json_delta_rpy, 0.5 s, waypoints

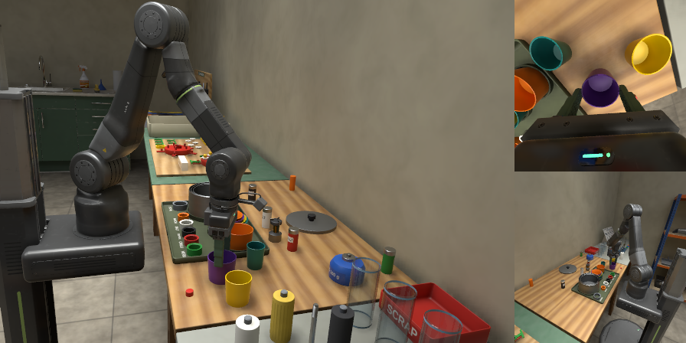R 349 -298 69, 0 0 -100, -43 -90 0, 70. Base. Camera 142 -1135 533, 31 91 -28, 95 -30 6

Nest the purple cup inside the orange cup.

{"arm": {"position": {"x": 4.2, "y": 6.5, "z": 40.2}, "rotation": {"roll": 0.1, "pitch": 0.1, "yaw": 0.0}, "grip": 0.60}, "base": {"forward": 0.0, "left": 0.2, "turn_left": 0.0}}
